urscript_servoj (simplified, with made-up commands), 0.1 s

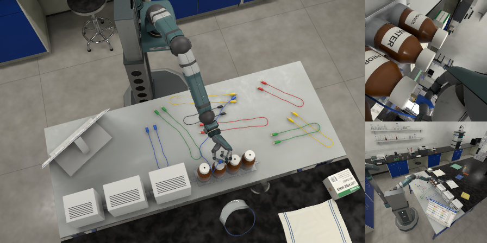R joints 70 62 68 -26 -80, 310 -793 185, -31 -90 -30, 95 -32 -2, 2, tips 18 34 106, 18 57 107, 7 45 62. Torso joints 661. Base. Camera 134 -1345 1943, 1 41 -91, 100 -8 -3
servoj([1.2281, 1.0898, 1.1917, -0.4530, -1.4013])
rq_move(250)
set_thumb([0.018, 0.034, 0.106])
set_index([0.018, 0.057, 0.107])
set_middle([0.007, 0.045, 0.062])
set_torso([0.661])
set_base([0.000, 0.000, 0.0000])

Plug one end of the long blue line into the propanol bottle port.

servoj([1.2281, 1.0787, 1.1978, -0.4478, -1.4021])
rq_move(254)
set_thumb([0.021, 0.054, 0.093])
set_index([0.022, 0.040, 0.096])
set_base([0.000, 0.000, 0.0001])
